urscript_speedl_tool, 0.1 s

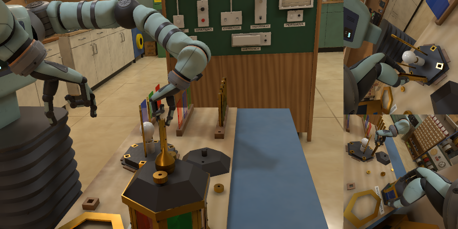R -198 202 568, 0 100 0, 91 0 41, 40, tips 13 3 104, 13 75 105, 5 37 62. L -53 347 866, -4 98 -21, 98 0 -19, 4, tips 13 -26 104, 14 -47 106, 5 -38 53. Base. Camera 491, -3 35 94, 100 8 0

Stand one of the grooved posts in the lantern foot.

speedl(in_tool([0.000, 0.000, 0.000, 0.00, 0.00, 0.00]), a=5) # right
rq_move(127) # right
set_thumb([0.000, 0.000, 0.000]) # right
set_index([0.000, 0.000, 0.000]) # right
set_middle([0.000, 0.000, 0.000]) # right
speedl(in_tool([0.000, 0.000, 0.000, 0.00, 0.00, 0.00]), a=5) # left
rq_move(203) # left
set_thumb([0.002, 0.046, 0.000]) # left
set_index([0.000, -0.075, -0.001]) # left
set_middle([0.000, 0.010, 0.030]) # left
set_base([0.000, 0.000, 0.00])
